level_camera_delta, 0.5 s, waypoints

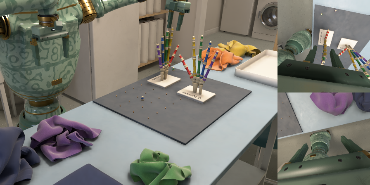R -301 351 1017, 0 100 0, -65 0 -76, 110. L 174 318 1409, -12 99 -8, 71 3 -70, 44. Base. Camera 1391, 1 43 90, 100 -2 0

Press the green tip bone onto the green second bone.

R500500501500500500500 L521612599505548484488 B500500500
